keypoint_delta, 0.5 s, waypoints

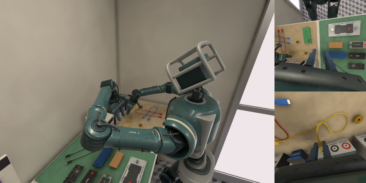R -59 707 1060, -32 94 13, -38 0 -92, 16. L -78 487 688, 29 95 12, -54 26 -80, 28. Base. Camera 775, 1 43 90, 100 -3 0

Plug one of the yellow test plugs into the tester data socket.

R494512496491500482505500510 L500500500500500500500500500 B500500500
